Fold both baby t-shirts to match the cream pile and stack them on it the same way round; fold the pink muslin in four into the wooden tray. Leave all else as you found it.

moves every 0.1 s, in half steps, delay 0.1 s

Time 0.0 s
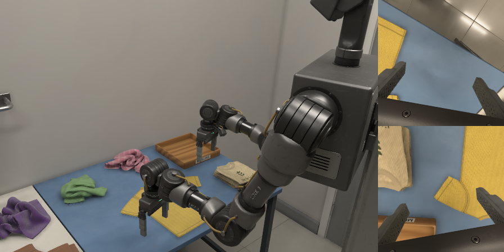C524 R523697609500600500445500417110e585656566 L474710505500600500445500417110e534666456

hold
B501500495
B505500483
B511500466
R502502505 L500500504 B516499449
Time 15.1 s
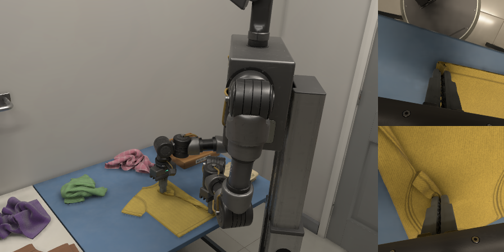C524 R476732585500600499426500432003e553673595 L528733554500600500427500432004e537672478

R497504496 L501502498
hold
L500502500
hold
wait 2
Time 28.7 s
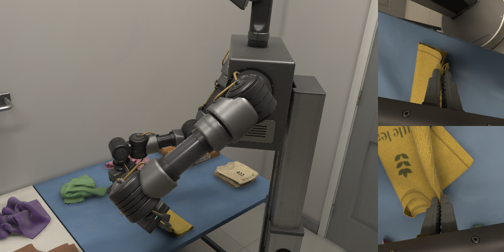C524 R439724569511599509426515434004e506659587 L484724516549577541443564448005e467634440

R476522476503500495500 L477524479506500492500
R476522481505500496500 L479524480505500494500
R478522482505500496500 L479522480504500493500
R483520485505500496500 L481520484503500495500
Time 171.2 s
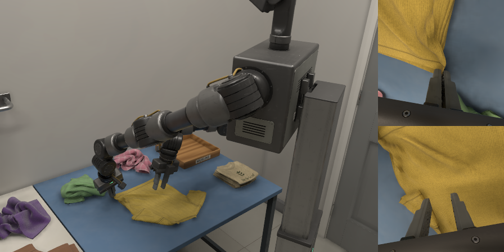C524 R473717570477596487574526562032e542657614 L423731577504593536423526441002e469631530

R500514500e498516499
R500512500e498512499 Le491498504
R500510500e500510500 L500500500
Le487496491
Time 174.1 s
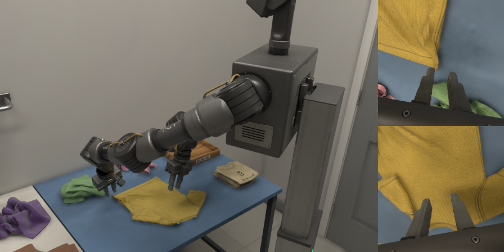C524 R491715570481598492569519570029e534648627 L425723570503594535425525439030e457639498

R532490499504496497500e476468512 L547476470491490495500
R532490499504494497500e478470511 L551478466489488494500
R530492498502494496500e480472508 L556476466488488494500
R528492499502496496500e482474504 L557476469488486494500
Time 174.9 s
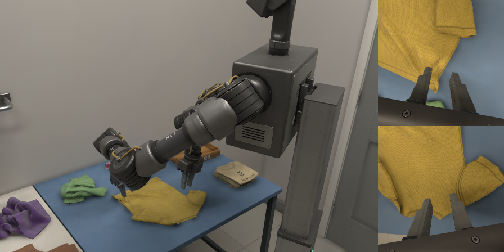C524 R502712569485599495565514575029e527639630 L445714557503598521438518423030e457641484

R514496498501498498500e488484501 L532488481491492495500e489486494
R511498501e490488502 L523492487e494492499
L512496495
hold
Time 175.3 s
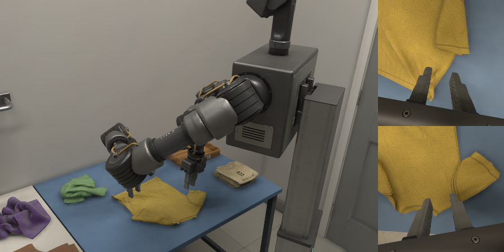C524 R505712569486599495564513575029e525636630 L451712554505599516442516420030e455639483

hold
hold
B498500504
B492500516
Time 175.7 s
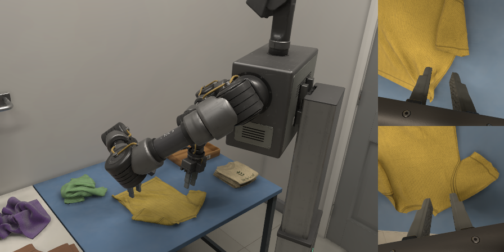C524 R505712569486599495564513576029e525636630 L451712553505599516442516420030e456639483

B484500535
R503498495 L504498493 B477499552
R505498491502498501500 B472498564
R504498493 L505498491500498500500 B468498569
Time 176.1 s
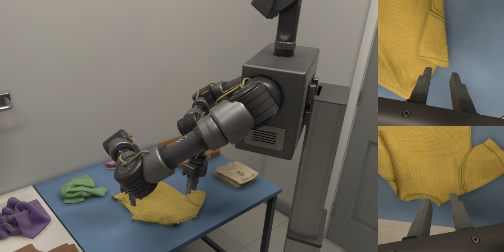C524 R508712555487599493554513584029e519636618 L457712532503599516453516413030e470639464

B468498568
L501498503 B471498561
B476499551
B483499535
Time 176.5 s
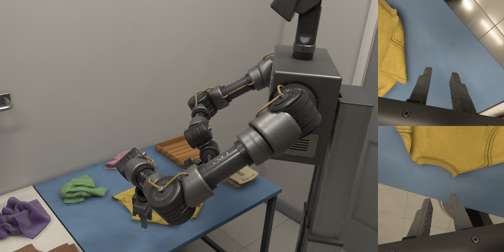C524 R516711536488599491537512592029e515636601 L470712505500599517471516406030e495639440

L497502505 B492500518
B504500511
R495502504 B518500518
B533501534
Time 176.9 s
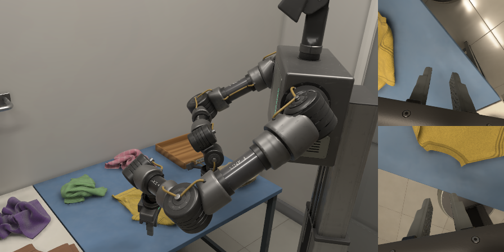C524 R515711533488599491533513594029e511636597 L470711499498599516475516404030e498639435

B546502550
L492506494 B556503560
R495502493 L495504493 B561503565
B564504568
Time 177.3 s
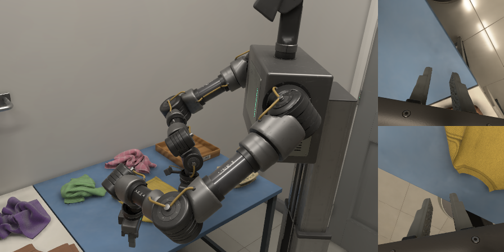C524 R492712520490599489517513598029e478636583 L453712480496599516491516402030e492639422

B560503565
B554503558
B544502547
B531501533
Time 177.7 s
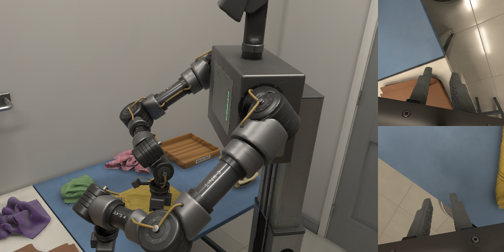C524 R471712503493599488500512599029e447636563 L439712457494599515508516402030e488639406

R505498503 B516501516
L505494507 B505500502
R507496508499502502500 B500500489
B500500477
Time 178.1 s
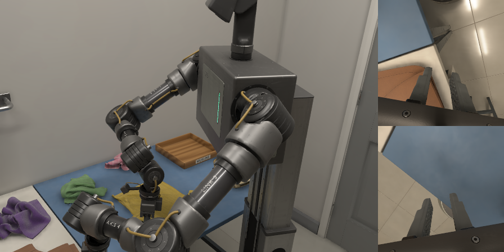C524 R468712501492599488499512599029e442636560 L437712454493599515510516402030e486639404

L497500501500502500500 B502500466
B504500457
L495502502 B505500448
R498500504 B505500440
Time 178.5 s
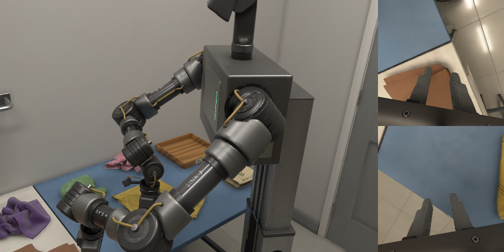C524 R465712510491599489511512599029e446636573 L428712468495599516497516401030e471639413

B505500433
B506500427
B506500421
L497502501 B507500418
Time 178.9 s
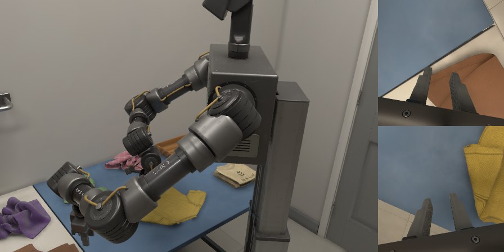C524 R462712528489599491531512594029e457636593 L419712494499599517477516404030e449639431

B507500417
B507500415
B507500414
B507500416
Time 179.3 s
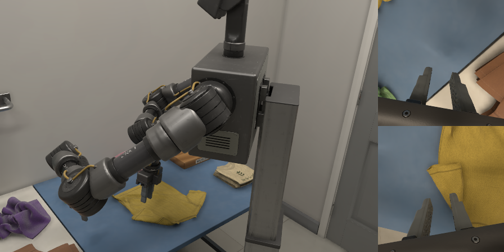C524 R464712549487599494552512584029e474636612 L413712526503599516455516412030e428639457

B507500419
B506500425
B506500430
B505500437
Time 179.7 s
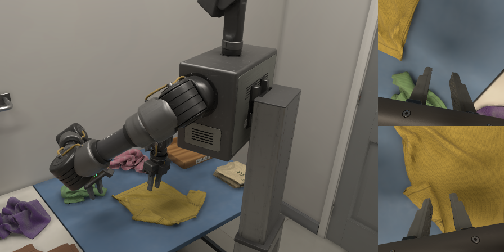C524 R470712567486599497569513571029e494636627 L415712555506599515437516424030e414639486

B504500446
B504500455
L500500496 B503500465
R499500497 B502500474
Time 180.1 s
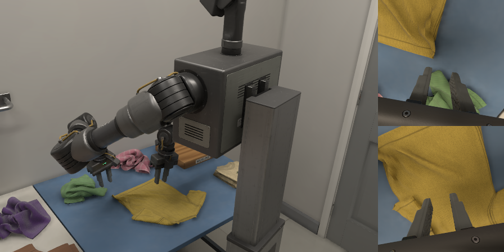C524 R475712577485599498578513561029e507636633 L420712573508599514427516433030e409639504

B501500485
R499500497 L499498497
hold
hold
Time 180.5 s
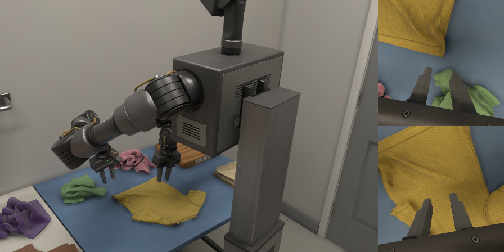C524 R477712579485599499580513559029e510636634 L421712576509599514425516435030e409639507

hold
hold
L502500501
hold
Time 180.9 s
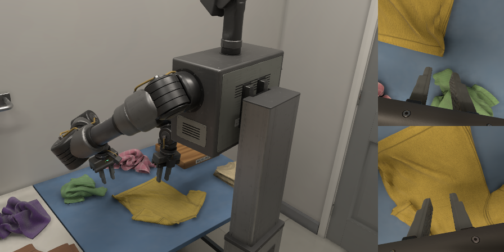C524 R476712579485599499580513559029e510636634 L420712576509599514426516435030e409639507

hold
hold
R490508484498494499503e485492490 L504510502497500501504
R479518467499486497500e473490475 L508520502495498502500e504498518
R467526451497480496500e472504458 L510532503491496504500e504492527
